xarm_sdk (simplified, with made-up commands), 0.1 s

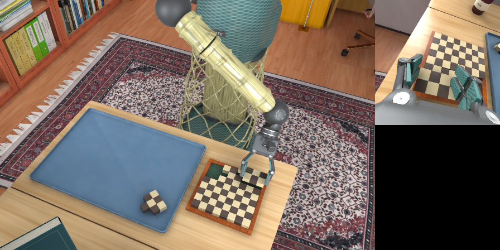R 742 329 82, 65 -2 -76, -3 -100 1, 76. Camera 1443 337 1057, -63 -24 -74, -37 93 2
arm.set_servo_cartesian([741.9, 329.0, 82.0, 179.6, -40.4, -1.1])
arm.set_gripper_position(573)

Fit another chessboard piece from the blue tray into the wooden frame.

arm.set_servo_cartesian([739.7, 327.3, 79.0, 179.5, -40.4, -1.2])
arm.set_gripper_position(502)
